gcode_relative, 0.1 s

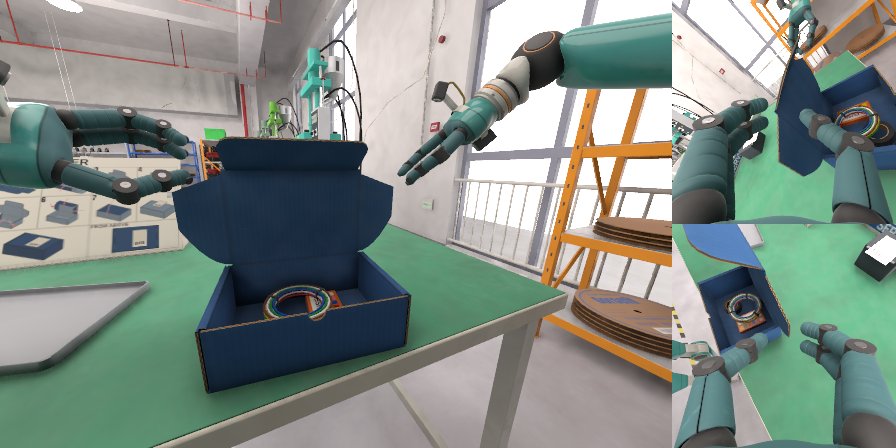R 583 -212 226, 22 68 -70, 95 -31 0, 36, tips 0 -27 145, 12 26 146, -12 26 146. L 515 137 245, 47 -88 -11, -65 -26 -72, 35, tips 0 26 146, 12 -25 147, -12 -25 147. Base. Head -9 14. Camera 199 -15 237, 96 -15 -24, -16 -99 0

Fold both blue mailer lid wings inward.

T1 G91 G1 X-0.2 Y1.4 Z-0.7 A0.2 B-0.3 C0.0 S36.4
T2 G91 G1 X1.4 Y2.5 Z-2.5 A0.9 B3.7 C1.6 S35.8
